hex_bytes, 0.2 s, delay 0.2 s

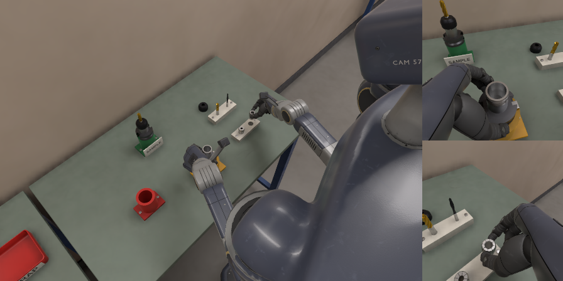R 154 876 743, -55 83 12, 21 0 98, 10, tips 15 29 124, 15 63 125, 7 45 63, -10 43 56, -22 42 51. L -27 857 530, 34 84 43, 78 0 -62, 56, tips 15 -11 125, 23 -82 125, 6 -81 125, -10 -43 56, -22 -41 51. Base. Camera 962, -1 82 57, 100 1 0

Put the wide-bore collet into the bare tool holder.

800800800800800800FFF8008008008008008008008008008008008008008008007E27FC83C8447F979E92D800800800800800800800800800800800800800800800800800800
